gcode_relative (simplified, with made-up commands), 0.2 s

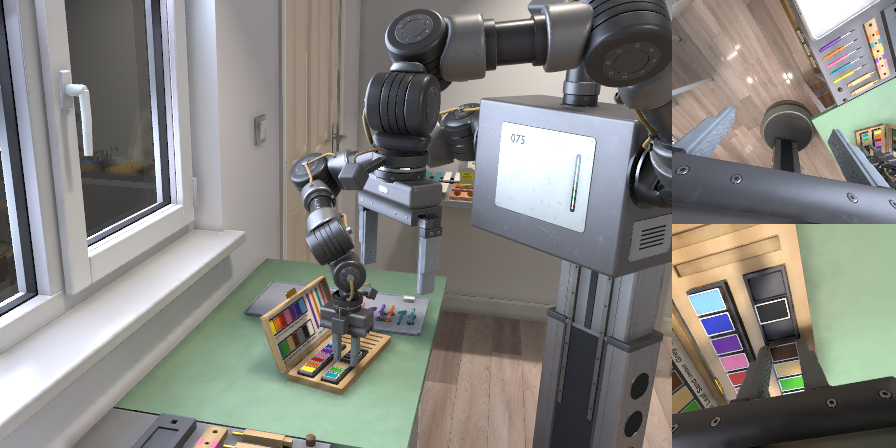R 350 -307 37, 0 0 -100, -52 85 0, 30. L 598 178 457, 0 0 -100, 0 -100 0, 110. Base. Camera 1089 809 756, -51 -81 -29, -85 53 2

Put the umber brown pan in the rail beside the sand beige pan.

T1 G91 G1 X0.0 Y0.0 Z0.0 A0.0 B0.0 C0.0 S41.2
